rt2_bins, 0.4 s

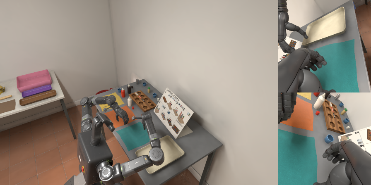R 520 79 152, 0 0 -100, 48 88 0, 63, tips 15 9 125, 21 86 126, 4 88 125, -12 87 122, -28 88 109. L 367 219 152, 0 0 -100, -48 88 0, 62, tips 15 -10 125, 21 -87 126, 4 -88 125, -12 -86 122, -27 -88 109. Base. Camera -30 -863 1281, 39 72 -58, 87 -49 -2

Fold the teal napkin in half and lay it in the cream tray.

0 139 154 109 128 128 179 112 127 120 128 128 129 128 128 127 128 128 126 128 128 125 128 124 99 109 128 128 77 116 127 135 129 128 126 128 128 130 129 128 130 128 128 131 128 128 128 128
